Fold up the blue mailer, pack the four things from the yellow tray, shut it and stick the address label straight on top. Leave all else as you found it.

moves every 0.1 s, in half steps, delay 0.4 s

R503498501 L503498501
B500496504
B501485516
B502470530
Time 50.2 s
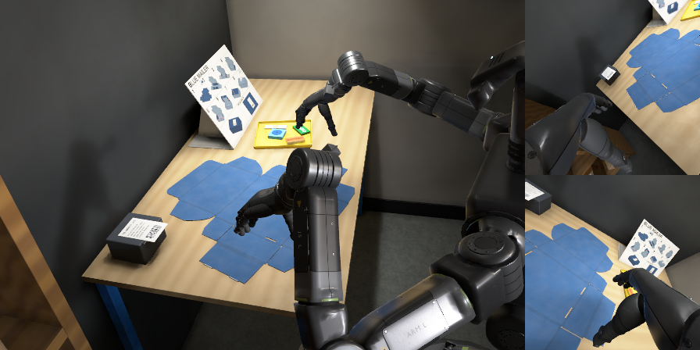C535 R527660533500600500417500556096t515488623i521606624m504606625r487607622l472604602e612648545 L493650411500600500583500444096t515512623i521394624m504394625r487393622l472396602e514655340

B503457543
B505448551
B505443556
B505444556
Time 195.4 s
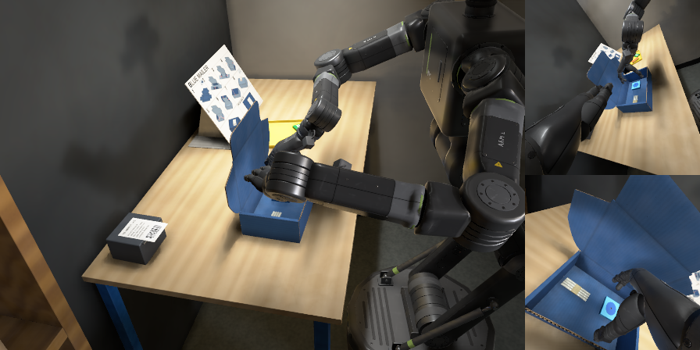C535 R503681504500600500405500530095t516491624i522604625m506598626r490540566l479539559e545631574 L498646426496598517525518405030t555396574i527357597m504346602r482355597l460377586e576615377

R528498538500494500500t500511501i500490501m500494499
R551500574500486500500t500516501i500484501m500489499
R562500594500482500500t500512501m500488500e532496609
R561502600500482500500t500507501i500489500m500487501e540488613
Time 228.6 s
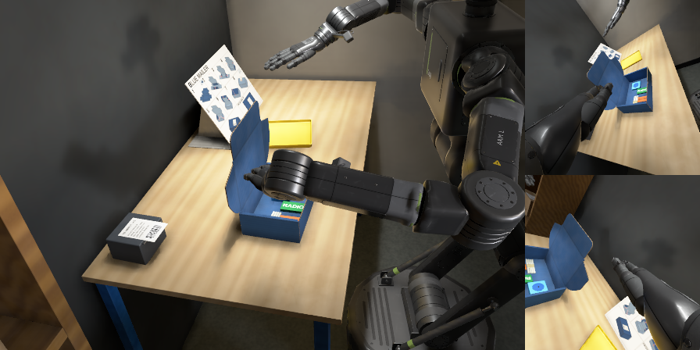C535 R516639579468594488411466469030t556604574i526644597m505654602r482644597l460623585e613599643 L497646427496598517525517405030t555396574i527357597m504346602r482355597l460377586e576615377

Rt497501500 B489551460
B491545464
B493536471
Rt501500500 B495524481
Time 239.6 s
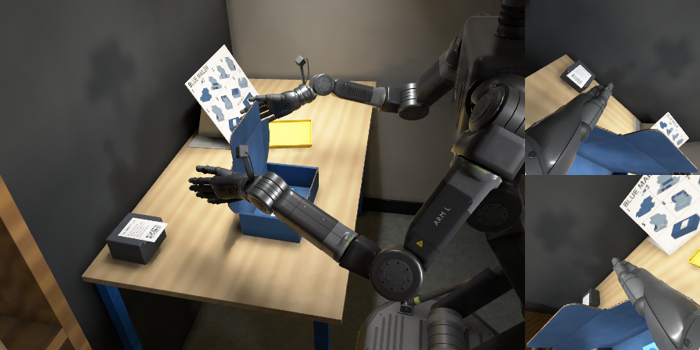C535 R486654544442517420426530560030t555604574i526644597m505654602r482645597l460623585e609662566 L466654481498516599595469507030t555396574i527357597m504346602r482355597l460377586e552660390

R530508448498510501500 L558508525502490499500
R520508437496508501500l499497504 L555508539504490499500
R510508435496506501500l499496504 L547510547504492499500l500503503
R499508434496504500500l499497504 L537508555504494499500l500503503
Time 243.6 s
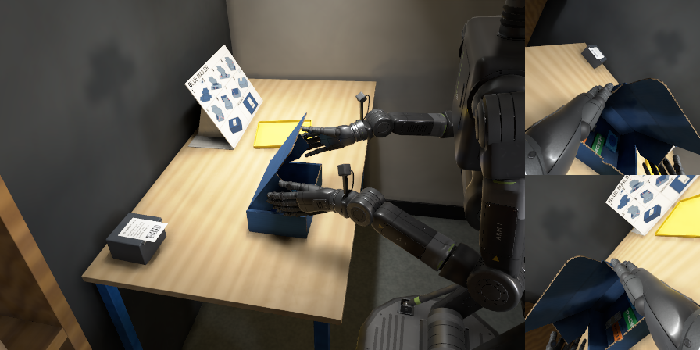C535 R523673523431515429432522570028t556603576i524642598m503650606r482642600l460623585e649672552 L512675488482512598595476521027t556396575i526357597m504351607r483359602l460377585e603678396

R503500520529474498500 Lm500496496r499499498
R501498521529476498500t501499500 Lm500496496r499498498
R499498522528476496500 Lr500500499
R499498520528474496500
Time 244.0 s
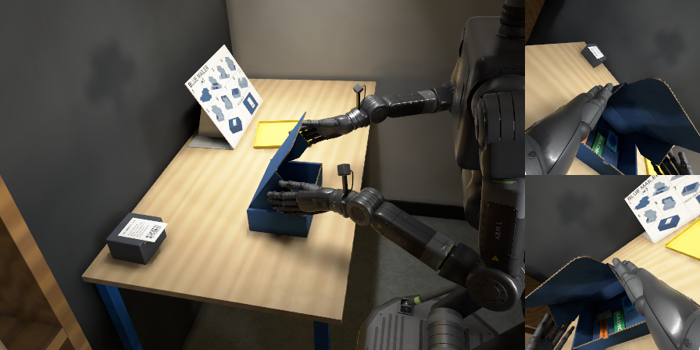C535 R525672528448533421419510558027t555604574i526643597m504649607r482644598l460623585e645659574 L513675488483512598595476520027t555396575i527357597m504351607r483355598l460377585e603678396

R498498522531474497500 Lr500501501
R496496525531476497500
R496496525528476496500
R494494525529476498500
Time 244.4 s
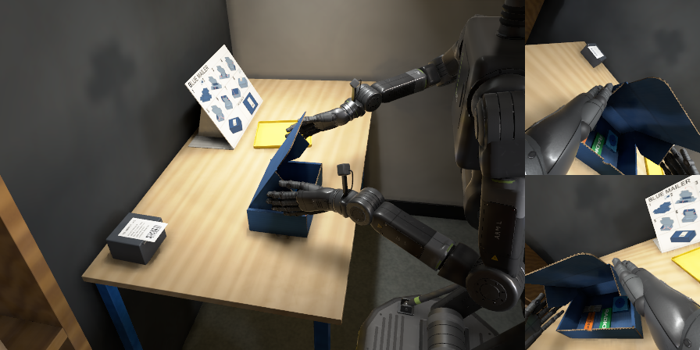C535 R526672533463550422410501544027t555604574i526643597m504650607r482644598l460623585e638643589 L513675489483512598595476520030t555396575i527357597m504347602r482354597l460377585e602678396

R493494526529476498500
R492494524531474497500
R490492525531474497500
R489490523529476498500
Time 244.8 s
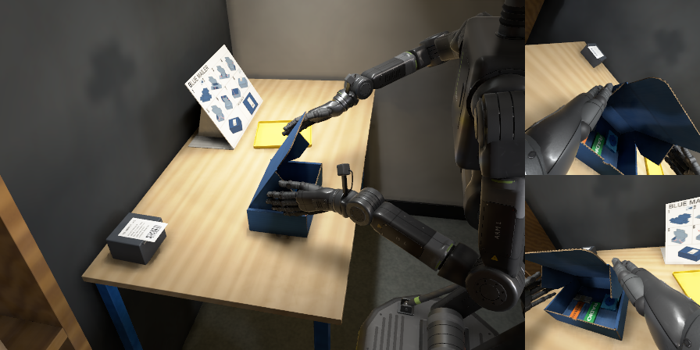C535 R526673538476565428404496529028t556604574i526643597m504650607r482644598l460623585e632629597 L512675489483512598595476520030t555396575i527357597m504346602r482355597l460377585e602678396

R487490524529476498500
R484490527531476497500
R481488528531476497500
R476490522528478496500
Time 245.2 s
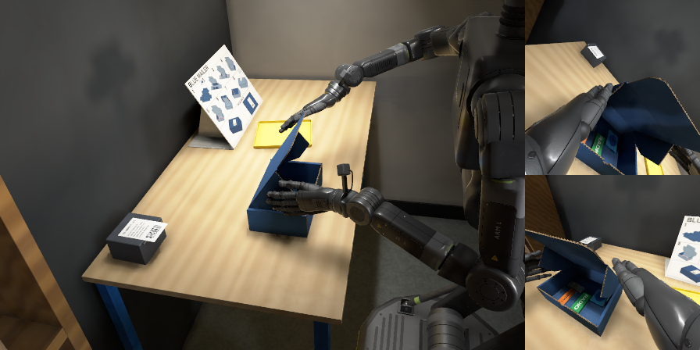C535 R526672544489580441401494510028t556603574i526643597m504650607r482644598l460623585e627625598 L513675489483512598595476520030t555396575i527357597m504346602r482355597l460377585e602678396

R463494503523482492500
R451502477515488488500
R448512445506496483500
R449524419501502480500
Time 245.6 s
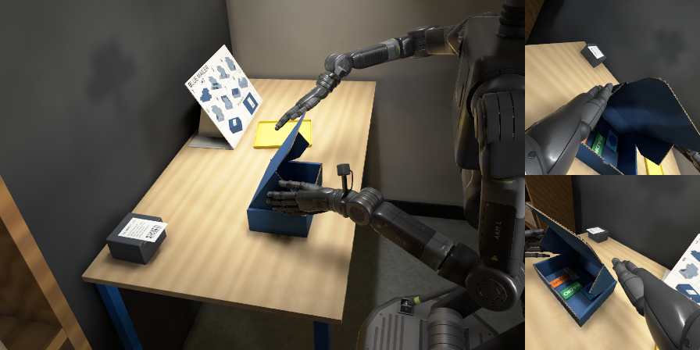C535 R523671551501592461401496489028t556603574i526643597m504650606r482644598l460623585e620624598 L512675489483512598595476520030t555396575i527357597m504346602r482355597l460377585e602678396

R451530407498504484500
R455534408498504488500e424518449
R458534409498502494500e432518448
R460536408e442522447
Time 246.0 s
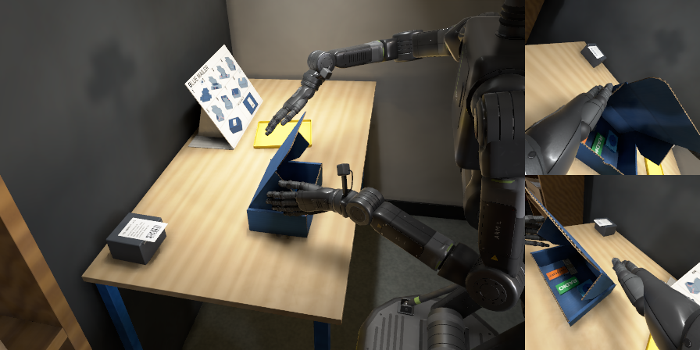C535 R516671550511595471402505480028t556603574i526643597m504650606r482644598l460623585e605626593 L512675489483512598595476520030t555396575i527357597m504346602r482355597l460377585e602678396

R462540408
R465542411
R474552431501500504500
R489562453502500506500
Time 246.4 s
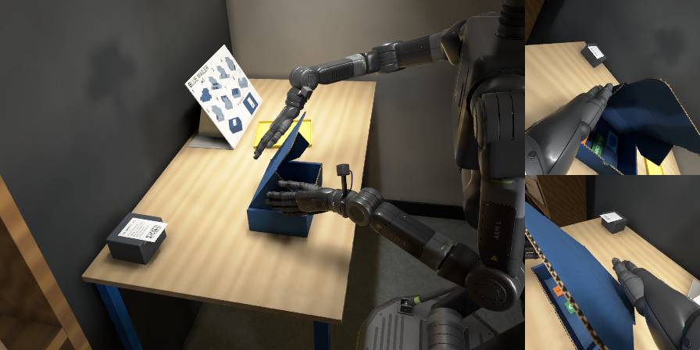C535 R505679529521593469403516481028t556603574i526643597m504650606r482644598l460623585e589630582 L512675489483512598595476520030t555396575i527357597m504346602r482355597l460377585e602678396

R504560477
R512546491501502504500 L498494488
R510526498 L488486451
L482478421497502503500
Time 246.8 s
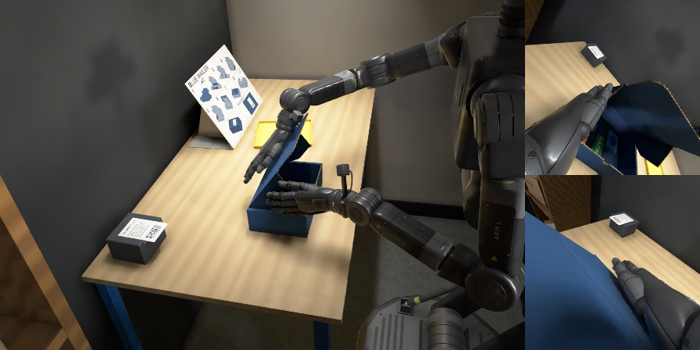C535 R497688511521593470403516481028t556603574i526643597m504650606r482644598l460623585e579636570 L512675488483512598595476520030t555396575i527357597m504346602r482355597l460377585e602678396

Rt497501500 L488472428488510509500
L500472449480516516500
Rt500500501 L507480468475518520500
Rt500500501 L511490477473518520500
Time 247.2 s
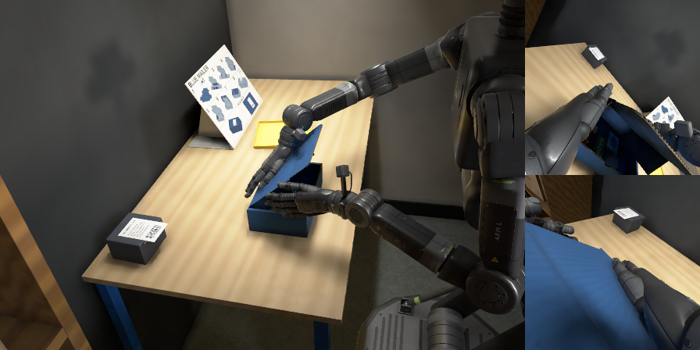C535 R498698508519594470403514482028t556603574i526643597m504650606r482644598l460623585e579640567 L511674484483512598595476520030t555396575i527357597m504346602r482355597l460377585e601677392

L511496479473518520500e457452435
Rt499500500 L511500479475518520500
L509502479475520520500
L508500480473520520500
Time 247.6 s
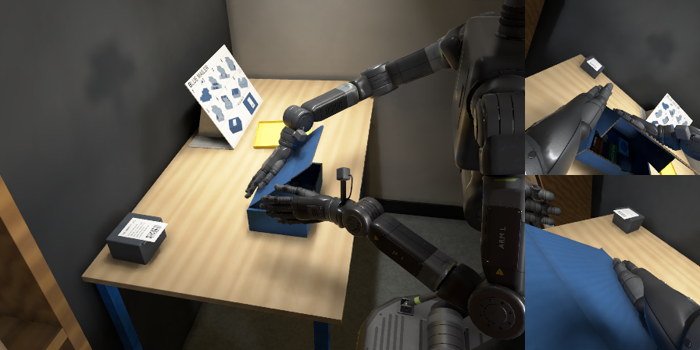C535 R498698508518594470403513482027t555604574i526643597m504650606r482644598l460623585e580641567 L510670472490523597598487513030t555396575i527357597m504346602r482355597l460377585e593669373

Rt500501500 L507500478472518521500
Rt502500500 L507500478473518520500
Rt501500500 L504500477473520520500
L504500477473520520500
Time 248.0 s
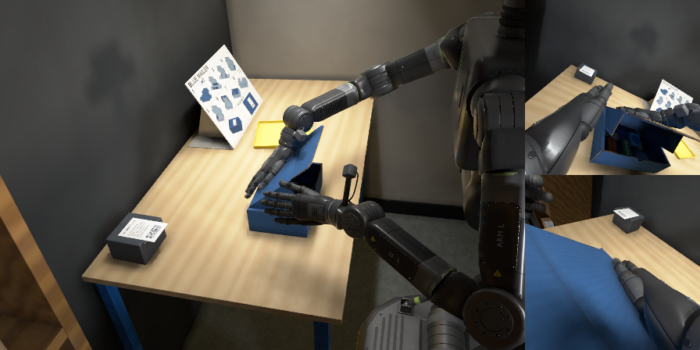C535 R498698508518594470403513482027t555604574i526643597m504650606r482644598l460623585e580641567 L513670468498540592600503501030t555396575i527357597m504346602r482355597l460377585e584658361

L502498478473518520500
Rt501499500 L502498478473518520500
L502496478473518520500
Rt499500500 L500496477473520520500
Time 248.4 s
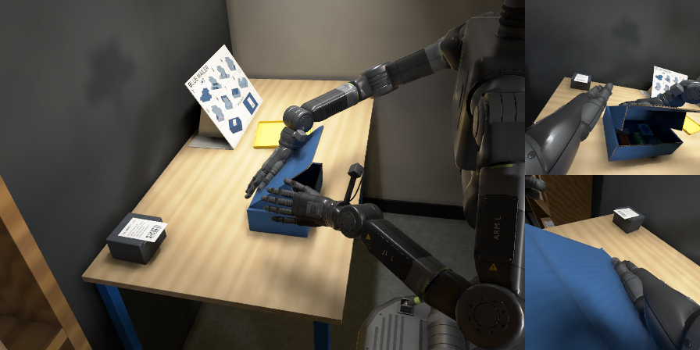C535 R498698508518594470403513482028t557604574i526643597m504650606r482644598l460623585e580641567 L514671463502555583598515487030t555396575i527357597m504346602r482355597l460377585e577647352

L497494475473520520500
Rt501500501 L497494475473518520500
Rt501500501 L498492477473518520500
Rt498501500 L496490478473518520500
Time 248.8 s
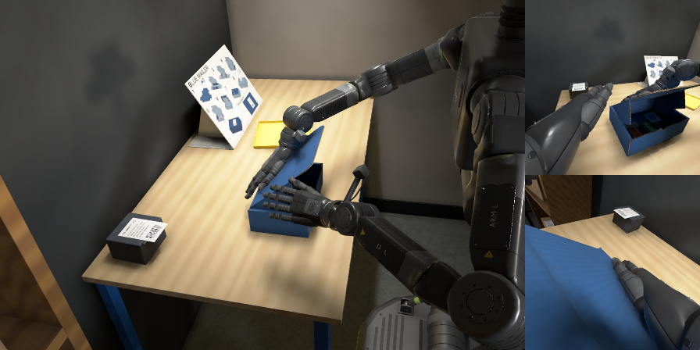C535 R498698508519594470403514482028t557603574i526643597m504650606r482644598l460623585e580641567 L514672457503573569591527468030t555396575i527357597m504346602r482355597l460377585e570635347

Rt499500500 L494488479473518520500
Rt499500500 L494488479473518520500
Rt499500500 L494486479473520520500
L496486482476516517500
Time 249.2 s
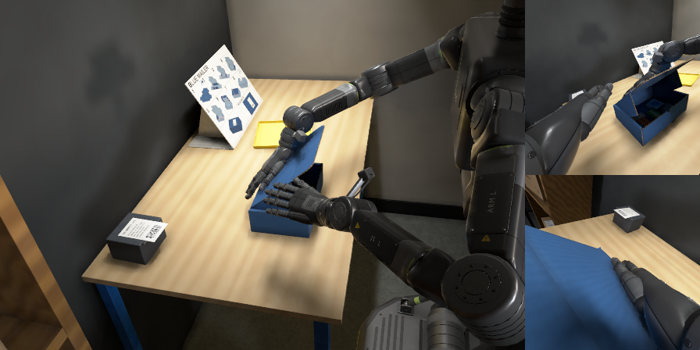C535 R498698508519594471403514482028t558603575i526643597m504650606r482644598l460623585e580641567 L513672451499585553581532451030t555396575i527357597m504346602r482355597l460377585e566623344

Rt498501500 L498490490486510509500
hold
hold
Rt501500500
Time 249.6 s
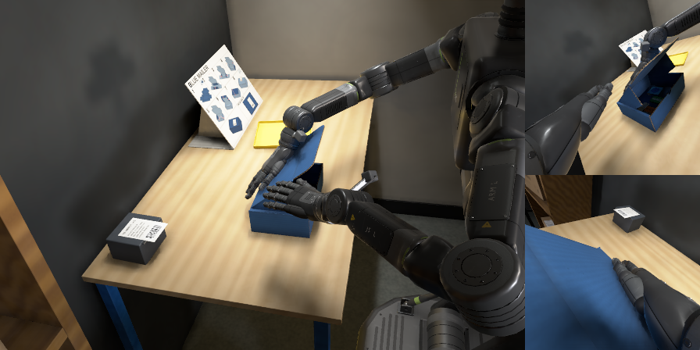C535 R498699508519594471403514482028t555604574i526643597m504650606r482644598l460623585e580641567 L511670445492593536568532434030t555396575i527357597m504346602r482355597l460377585e563616342

hold
hold
Rt502499500 L503498503
L506496504
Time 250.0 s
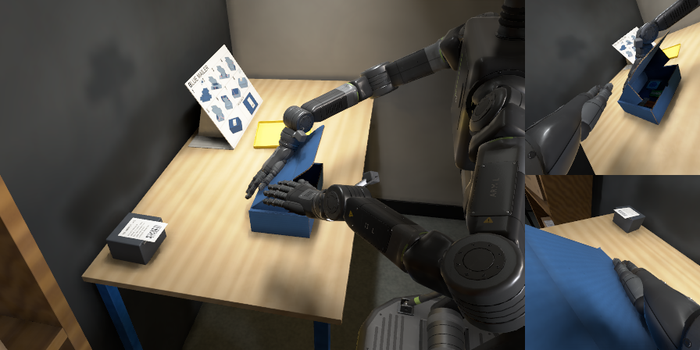C535 R498698508519594471403514482027t555604575i526643597m504650606r482644598l460623585e580641567 L510669444490594531564530429030t555396575i527357597m504346602r482355597l460377585e563614342

Rt501500500
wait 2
R515500518500498506500t501500500 L528490524503506509500
R525502533501496508500t499501500 L554480548507514519500
R522502530t499500500 L565474561508516523500
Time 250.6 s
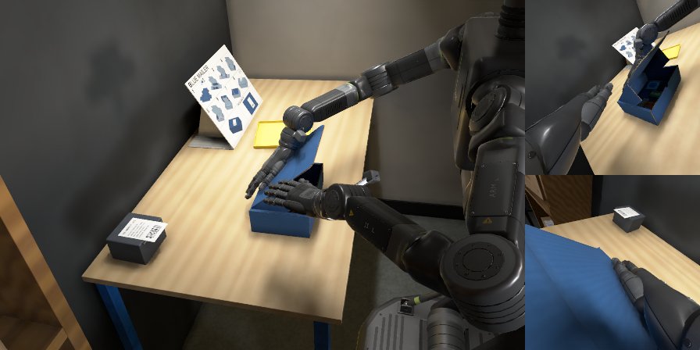C535 R498699508519594471403514482028t557603574i526643597m504650606r482644598l460623585e580641567 L511669444490594531564530429030t555396575i527357597m504346602r482355597l460377585e563614342

Rt500500499 L562476565508516521500
R503494501498500494500t498501500 L551488575505516513500
R502490499496500484500 L539500590503514508500
R500488500495500481500 L535510600501504504500e464610581
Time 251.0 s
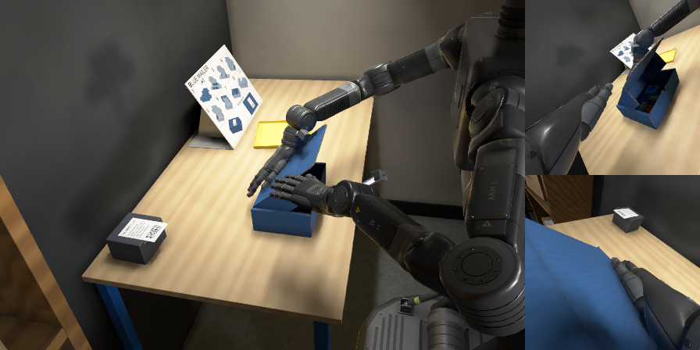C535 R500699511516594472403511481028t557603574i526643597m504650606r482644598l460623585e583641570 L516667449485593534558536427030t555396575i527357597m504346602r482355597l460377585e564616342

R502488499495500481500 L540514603501492502500
R503486501494500483500 L541510587498478501500
R503486501493500481500t501499500 L542508574498466501500
R503486501495500481500 L537506561499460503500
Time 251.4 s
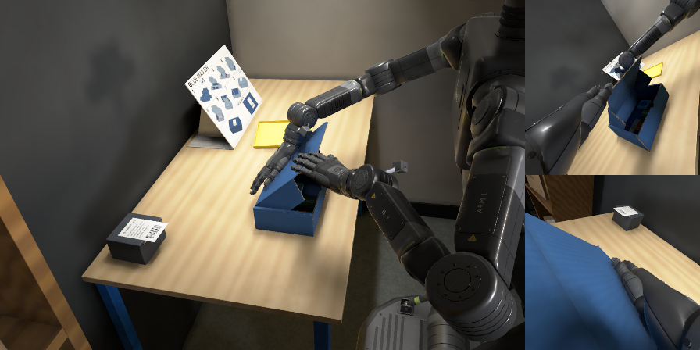C535 R502698513521593470403515480028t556604574i526643597m504650606r482644598l460623585e583640571 L526665464480590540546545423030t555396575i527357597m504346602r482355597l460377585e560630349

R503486501496500482500t500500501 L535510553498460501500
R502490499498500488500 L529512551496460501500e549572622
R502496499 L528518547496462501500i501501502e550556614
Re497494503 L537536531496472500500l500500499e553538570
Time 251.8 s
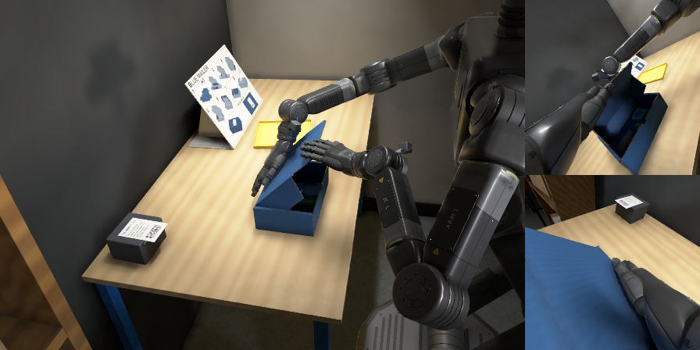C535 R502696512534588466406528479027t555604574i526643597m504650606r482644598l460623585e579638568 L533667483474589536556545430030t555396575i526356596m504346602r482355597l460377585e560657372

L547558511495484498500e555524522
L551570494494494496500i501501501l501500500e550510486
L553574487495498493500i501502502e543504473
L549572484491500488500l500500501
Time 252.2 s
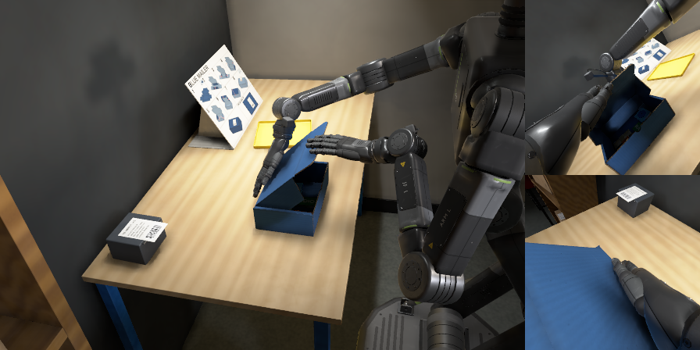C535 R502694512542584465409536478028t556604575i526643597m504650606r482644598l460623585e576637566 L539669494464589527573545449030t555396575i527356596m504346602r482355597l460377585e570673397

L544568486489500481500i501501501
L534558489484502474500i501502501
L526550490480502469500i501502502l500500499
L516544492479500467500l500501500
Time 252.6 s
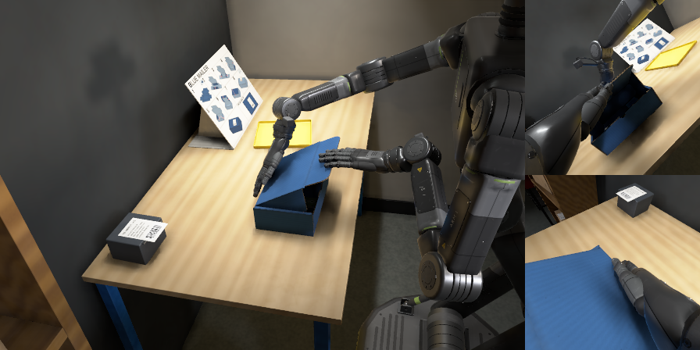C535 R503694513542584465409536478028t555604575i526643597m504650606r482644598l460623585e576636566 L548681494464591521578542453030t555396575i527356596m504346602r482355597l460377585e581676397

L507542495482500468500i500502502m500501501e489504523
L492538501487500477500i499500500e482500520
L476538505491500486500i499499499m500503503l500499500
L464542507496500495500
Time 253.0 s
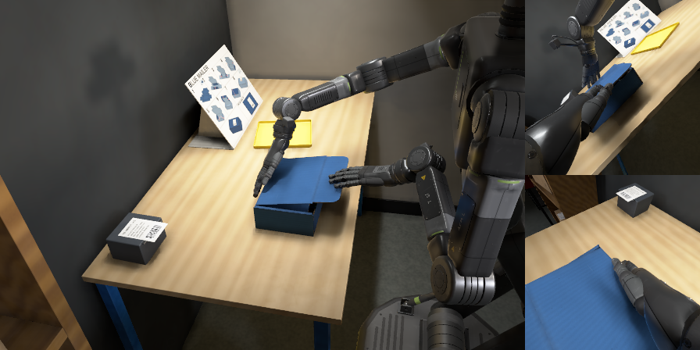C535 R503694513542584465409536478028t555604575i526643597m504650606r482644598l460623585e576636566 L557696491481597511584522450030t555396575i527357597m504346601r482355597l460377585e585677397

L456540508501500502500m500508509
Rm501502497 L465528504501500502500m500509511r500502502
Rm502501498 L487514499496498495500m498510513r500502502
Ri501499502m503500500 L526490490489494483500m497510513
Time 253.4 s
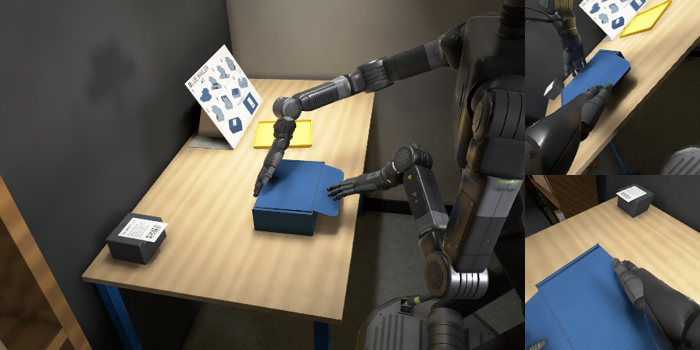C535 R503694512541584465409536479028t555604575i526643597m504651606r482644598l460623585e576636566 L557703491495600502586505448033t555396575i527357597m505341594r483353595l460377585e583677401

Rm503500500 L560464482483492472500m496511513
Ri501498502m503500499 L565450485486492462500
Ri500499501m502500498 L550446492489490457500m498507506r500499499e509508554
Rm501500498 L533448496494490455500m499504504
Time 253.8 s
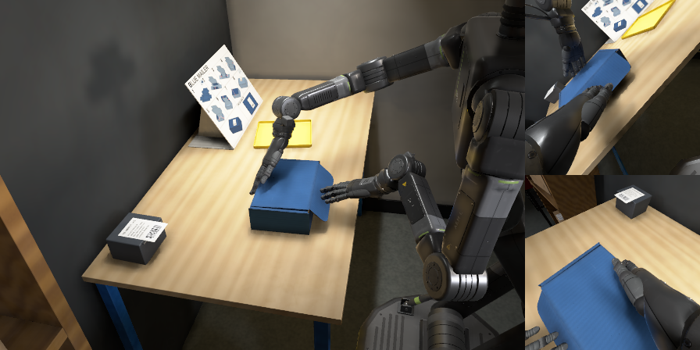C535 R502693513541584465409535479031t555604575i526644595m502655601r482644598l460623585e576636566 L552707492489599505585512448033t555396575i527357597m507341594r483355597l460377585e582677399

Ri500499501m500501497 L519452499499492458500m500499499
Ri500499500m500502496 L507456502500492460500m501494495e493502550
Rm499503495 L502458506499494462500m501494494e454492543
Rm499503493 L496462506496496467500e381470512
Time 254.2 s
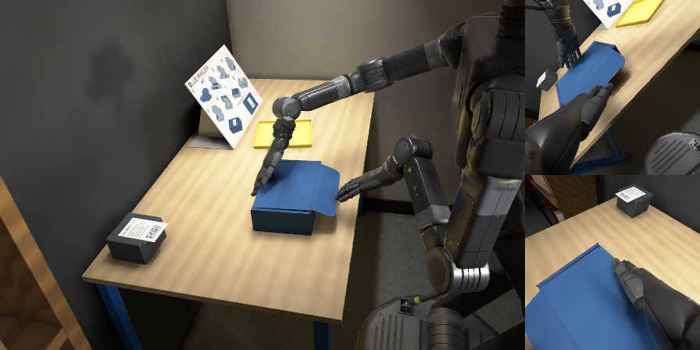C535 R502694513541584465409535479030t555604575i527644597m505653602r482644598l460623585e576636567 L563700490507600498587492452028t555396575i527357597m504351606r483356598l460377585e586679406

Rm499504493 L490468502494496472500e362458495
Rm499502496 L485472499492496473500e387456499
Rm499498503 L484468502491498469500e407454509
Rm500498504 L482462504489498464500e415450512
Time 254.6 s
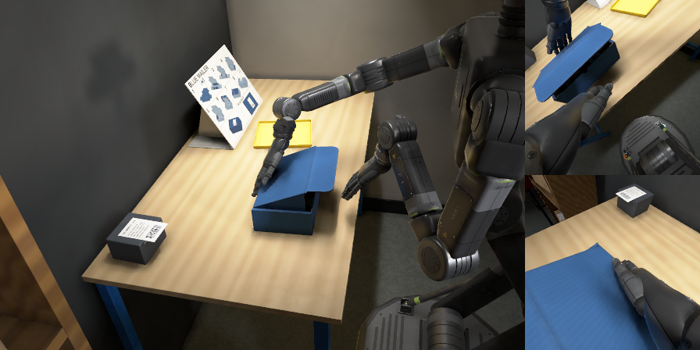C535 R502694513541584465409536479029t555604575i527643597m506653603r482644598l460623585e576636567 L568689490540592498583463458029t555396575i527357597m504348604r483355597l460377585e583679416

Rm500497504 L479462508486498462500e423448518
L476464509485500465500e435450520
Rm500499501 L483474506491500476500e461468515
Le487488505
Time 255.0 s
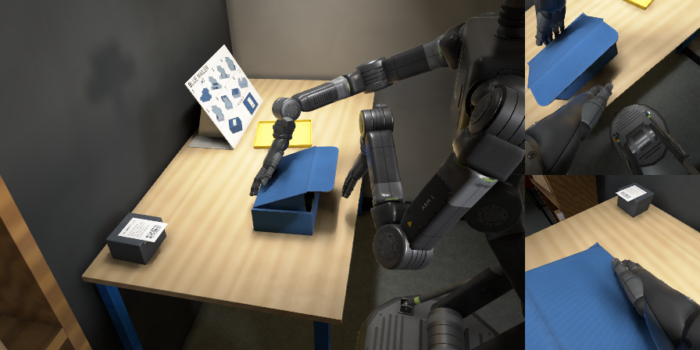C535 R502694513542584465409536478031t555604575i527643597m504656598r482644598l460623585e576636567 L566683491558581494574444462030t555396575i527357597m504347602r483355597l460377585e559670416

hold
hold
hold
hold
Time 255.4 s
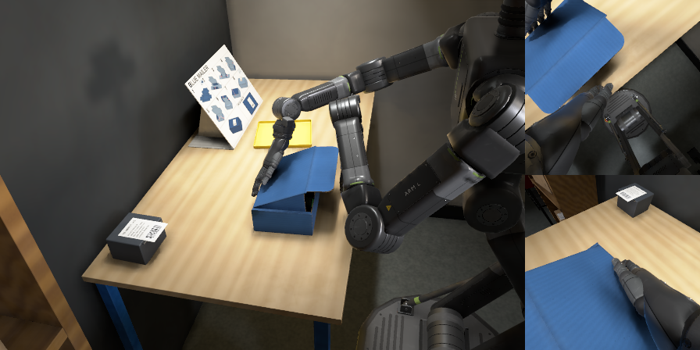C535 R502694513542584465409536478029t555604575i527643597m504653602r482644598l460623585e576636567 L562676492575565488559426468030t555396575i527357597m504347602r483355597l460377585e546660420

hold
R499498498 L499500496
R500498496 L499502496
hold
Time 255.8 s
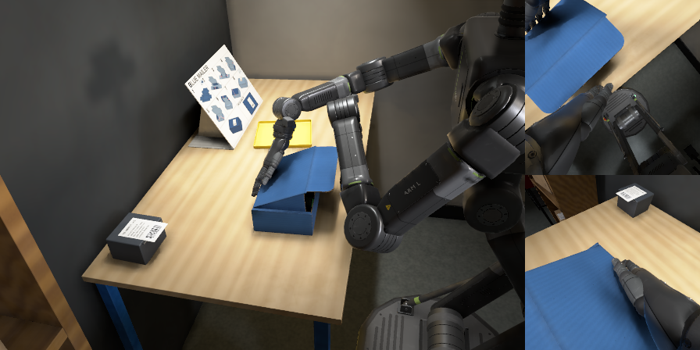C535 R503694513542584465409536478029t555604575i527643597m504653602r482644598l460623585e576636567 L562675492576564488558425468030t555396575i527357597m504347602r483355597l460377585e546660420

hold
R502498499
hold
R503498501500498500500 L499484503499498496500e488490507
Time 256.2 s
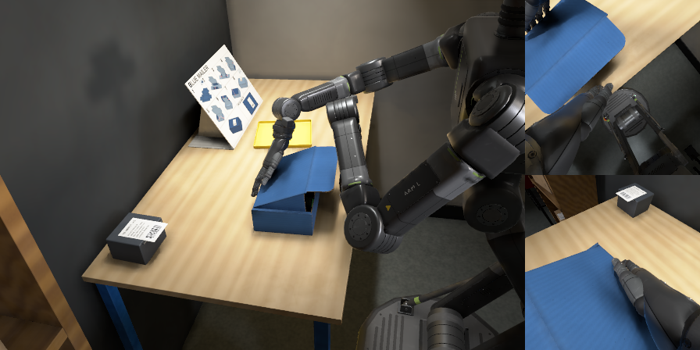C535 R502694512542584465409536478029t555604575i527643597m504653602r482644598l460623585e576636566 L562675492576564488558425468030t555396575i527357597m504347602r483355597l460377585e546660419

R504498505500494500500 L491450516494494485500e463464522
R505498507500492500500 L481428524494494477500e445442529
R504498505i499501500 L469436526495494481500e441432520
R504498500500498500500 L461460521497496486500e449438506
L456478514e459446498
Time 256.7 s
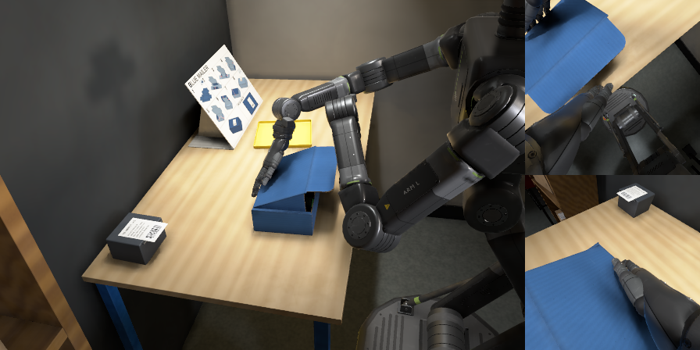C535 R503694512542584465409536477029t555604575i527643597m504653602r482644598l460623585e576636566 L562673493578562488556423470030t555396575i527357597m504347602r483355597l460377585e545660420

Ri500497503 L456498508501498502500m500498498e469458492
Ri501497504 L457518505502498512500m500496496e474464486
Ri501496505 L462532506504500516500e479470482
Ri502496505 L462538506504500518500m500497497r499497497e481472483
